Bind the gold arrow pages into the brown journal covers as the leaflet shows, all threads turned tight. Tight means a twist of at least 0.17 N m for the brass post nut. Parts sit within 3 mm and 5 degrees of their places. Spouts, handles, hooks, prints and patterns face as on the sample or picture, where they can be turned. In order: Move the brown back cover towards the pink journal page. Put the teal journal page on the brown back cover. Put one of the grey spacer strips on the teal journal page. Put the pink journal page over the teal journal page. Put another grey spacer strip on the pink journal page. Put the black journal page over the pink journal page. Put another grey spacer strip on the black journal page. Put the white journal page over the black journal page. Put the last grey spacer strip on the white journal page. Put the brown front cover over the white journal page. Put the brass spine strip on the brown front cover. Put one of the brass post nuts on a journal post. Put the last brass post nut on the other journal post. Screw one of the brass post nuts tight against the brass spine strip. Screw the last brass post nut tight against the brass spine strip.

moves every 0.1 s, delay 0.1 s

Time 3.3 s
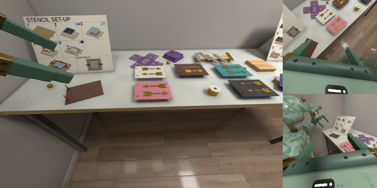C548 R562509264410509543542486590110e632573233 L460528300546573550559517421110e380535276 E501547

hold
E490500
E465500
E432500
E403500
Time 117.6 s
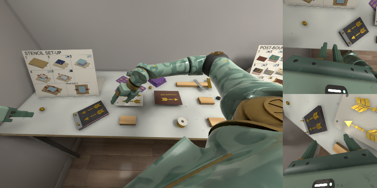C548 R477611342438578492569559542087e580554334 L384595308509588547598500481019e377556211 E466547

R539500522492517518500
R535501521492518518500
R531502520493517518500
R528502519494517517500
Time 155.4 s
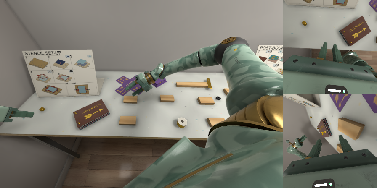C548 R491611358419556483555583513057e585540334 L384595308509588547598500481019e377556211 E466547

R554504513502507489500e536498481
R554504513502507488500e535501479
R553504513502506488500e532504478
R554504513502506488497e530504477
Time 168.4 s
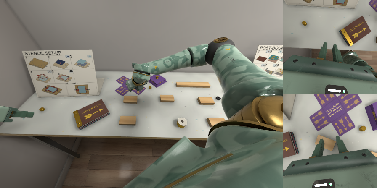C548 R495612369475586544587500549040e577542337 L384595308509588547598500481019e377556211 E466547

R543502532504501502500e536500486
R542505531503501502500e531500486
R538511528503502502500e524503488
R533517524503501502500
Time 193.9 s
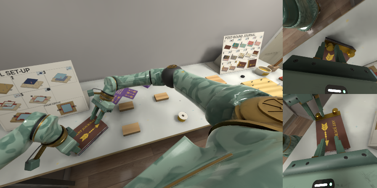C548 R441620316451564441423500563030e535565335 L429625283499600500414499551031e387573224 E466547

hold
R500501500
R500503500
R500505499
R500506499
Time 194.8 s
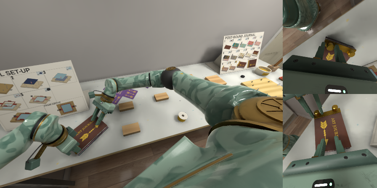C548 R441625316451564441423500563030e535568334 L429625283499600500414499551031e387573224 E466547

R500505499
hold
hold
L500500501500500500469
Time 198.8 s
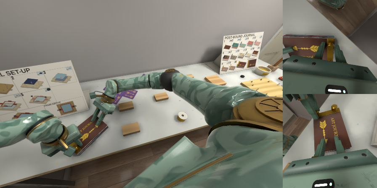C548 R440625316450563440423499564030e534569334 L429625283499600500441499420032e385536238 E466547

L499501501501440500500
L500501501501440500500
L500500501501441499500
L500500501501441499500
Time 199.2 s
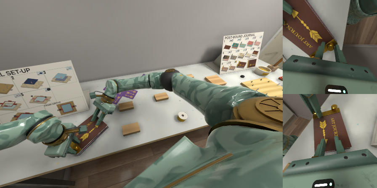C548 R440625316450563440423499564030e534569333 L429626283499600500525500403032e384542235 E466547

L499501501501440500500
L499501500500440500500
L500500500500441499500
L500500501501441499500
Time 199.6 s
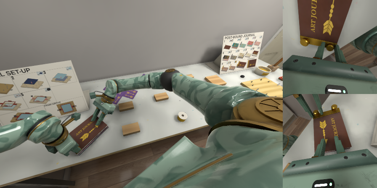C548 R440625316450563440423499564030e534569334 L429626283500600500591500458032e383548232 E466547

L500501501501440500500
L499501500500440500500
L499500500500440500500
L500500501501440500500
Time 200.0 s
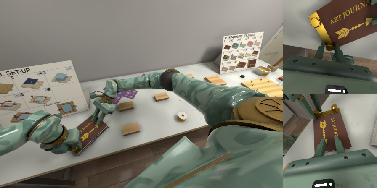C548 R440625316450563440423499564030e534569334 L429626283500600500590500543032e383556230 E466547

L500501501501441500500
L500501501501441500500
L499501501500441500500
L499500500500440499500
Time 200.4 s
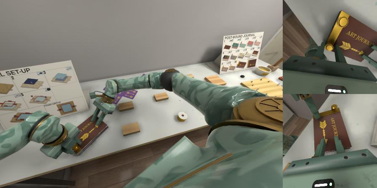C548 R440625316450563440423499564030e534569334 L429626283499600500524500597032e384563227 E466547

L500500500501440500500
L500501500501440500500
L500501501500441500500
L499501501500441499500
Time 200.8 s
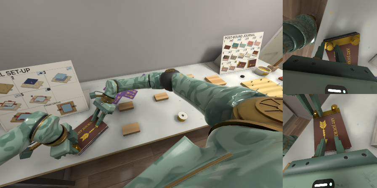C548 R440625316450563440423499564030e534569334 L429625283499600500440499580032e386571225 E466547

L500500501501445500500
L500500500500465500500
L500501501500487500500
L499501501
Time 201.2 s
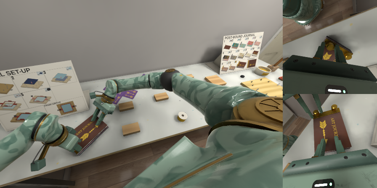C548 R440625316450563440423499564030e534569334 L429625283499600500404499528032e388576224 E466547

hold
hold
hold
L499501502
hold
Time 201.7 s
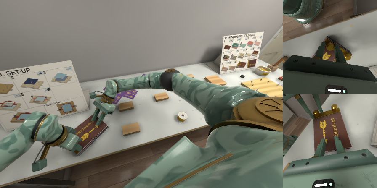C548 R440625316450563440423499564030e534569334 L429626283499600500404499528032e388576224 E466547

hold
hold
L499500501500500500468
L499500500
hold
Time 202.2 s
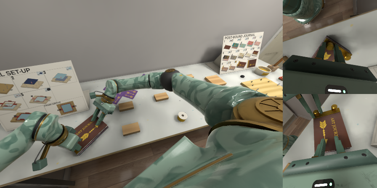C548 R440625316450563440423499564030e534569334 L429626284499600500404499528021e388576224 E466547

hold
L499500500500513500494
L499500500499536500500
L499500500499553501500
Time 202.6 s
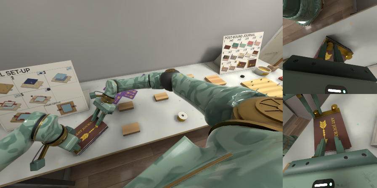C548 R440625316450563440423499564030e534569334 L429626283500600500413500550021e387574224 E466547

L499500500499559501500
L499500501499560501500
L498500501499560501500
L498500501500560501500
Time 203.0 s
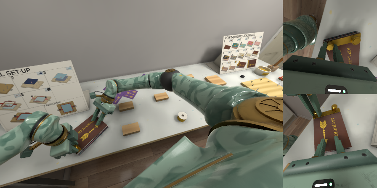C548 R440625316450563440423499564030e534569334 L429626283500600500482500598021e385566227 E466547

L498500502500560501500
L498500502500560501500
L498500502500560501500
L498500503500559501500
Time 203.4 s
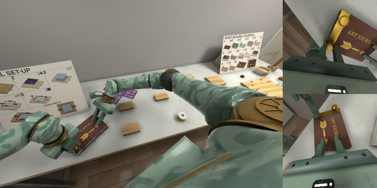C548 R440625316450563440423499564030e534569334 L429626283500600500564500577021e383559229 E466547

L498500503499560501500
L499500503499560501500
L499500503500560501500
L499500504500560501500
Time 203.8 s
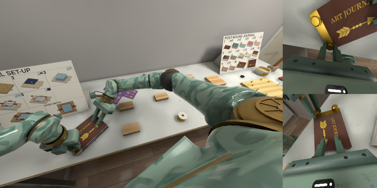C548 R440625316450563440423499564030e534569334 L429626283500600500600500501021e383551231 E466547

L500500504500560501500
L500500504500560501500
L501500504500560500500
L501500503500560500500
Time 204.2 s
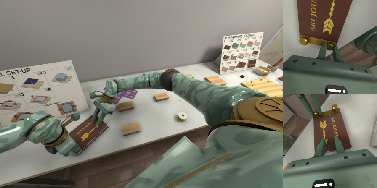C548 R440625316450563440423499564030e534569334 L428626283500600500565500424021e383545234 E466547

L501500503500560501500
L501500503500561501500
L501500503500561500500
L502500502499560500500
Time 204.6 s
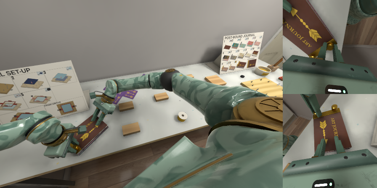C548 R440625316450563440423499564030e534569334 L428626283500600500482500402021e384538236 E466547

L502500502499560500500
L501500502499560500500
L501500501499560501500
L501500501499547501511
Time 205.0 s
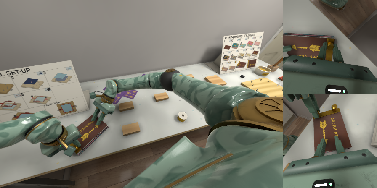C548 R440625316450563440423499564030e534569334 L428626283500600500413500450021e386533239 E466547

L501499501499523501500
hold
L499500500500501500500
L499501500500487500500
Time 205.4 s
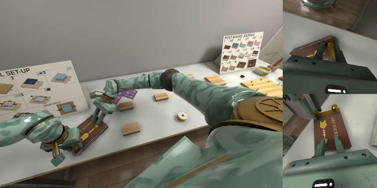C548 R440625316450563440423499564030e534569334 L429626283499600500405499470032e387531239 E466547

L499501501500463500500
L499501501501446499500
L499500500501441499500
L500500501501440499500
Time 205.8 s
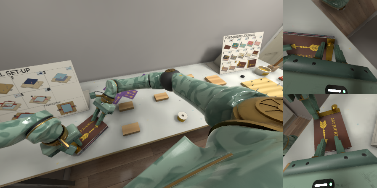C548 R440625316450563440423499564030e534569334 L429626283500600500445500416032e385536237 E466547

L500500501501440500500
L500501501500440500500
L499501501500441499500
L499501501501441499500
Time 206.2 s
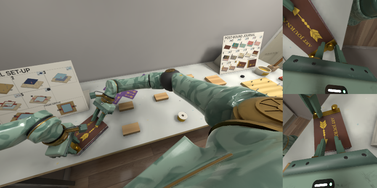C548 R440625316450563440423499564030e534569333 L429626283500600500530500405032e384542235 E466547

L500500500501440500500
L500500500501440500500
L500501501501441500500e499511496
L499501501501441499500
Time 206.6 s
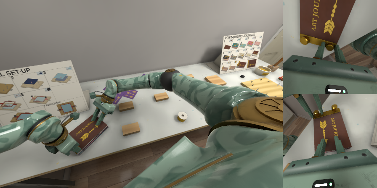C548 R440625316450563440423499564030e534569334 L429626283499600500593501463032e383548233 E466547

L499500501501440499500
L500500500500440500500
L500501500500440500500
L500501501500441500500
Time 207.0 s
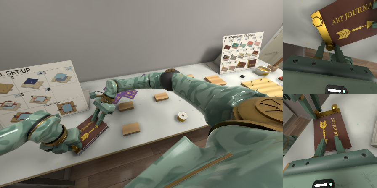C548 R440625316450563440423499564030e534569334 L429626283499600500587500549032e383554230 E466547

L499501500501441500500
L499500500501440500500
L500500501501440499500
L500501501500441499500
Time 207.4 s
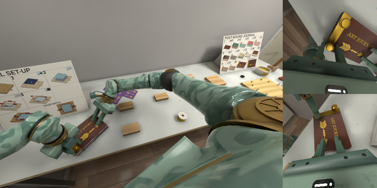C548 R440625316450563440423499564030e534569334 L429626283500600501518500598032e384562228 E466547

L499501500500441500500
L500501500500440500500
L500501501501440500500
L500500501501440500500
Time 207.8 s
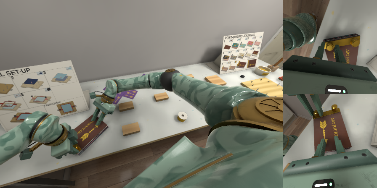C548 R440625316450563440423499564030e534569334 L429626283499600500435499576032e386570225 E466547

L500500501500441500500
L500501500500454499500
L499501500500477500500
hold
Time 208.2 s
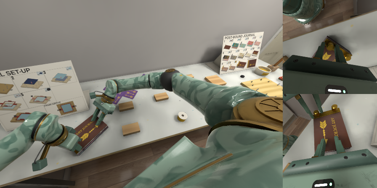C548 R440625316450563440423499564030e534569334 L429626283500600500402500522032e388575224 E466547

hold
hold
L500500501500500500468
hold
hold
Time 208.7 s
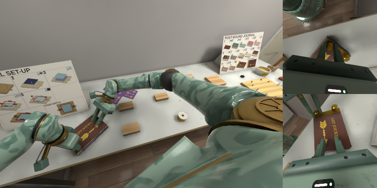C548 R440625316450563440423499564030e534569334 L429626283499600500402499521022e388575224 E466547

hold
L500500501500514500494
L500501501500537500500
L500501501499554500494
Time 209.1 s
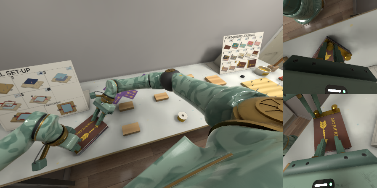C548 R440625316450563440423499564030e534569334 L429626283499600500411499545021e387573225 E466547

L500501501499559500500
L499501501499560500500
L499501501499560501500
L499501501500559501500
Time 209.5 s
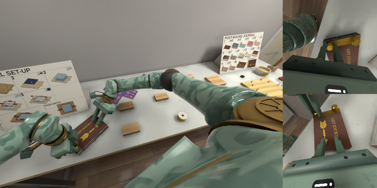C548 R440625316450563440423499564030e534569334 L429626283500600500478500598021e384565227 E466547

L499501502500560501500
L499501502500560501500
L499500502499560501500
L499500502499560501500
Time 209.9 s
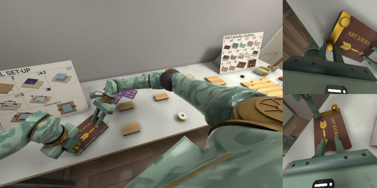C548 R440625316450563440423499564030e534569334 L429626283500600500561500579021e383558229 E466547

L499500502499560500500
L499500503500560500500
L500500503500560501500
L500500503500559501500
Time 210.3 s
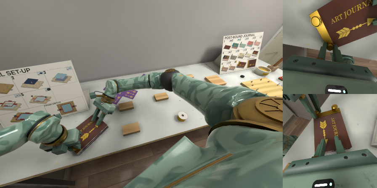C548 R440625316450563440423499564030e534569334 L429626283500600500600500502021e383551232 E466547

L500500503500560501500
L500500503500560501500
L500500503499560501500
L500500503499560501500
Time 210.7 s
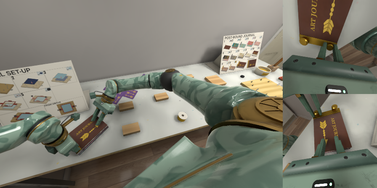C548 R440625316450563440423499564030e534569334 L429626283500600500565500424021e383544234 E466547

L501500503500560501500
L501500503500560500500
L501500502500560500500
L501500502500560500500
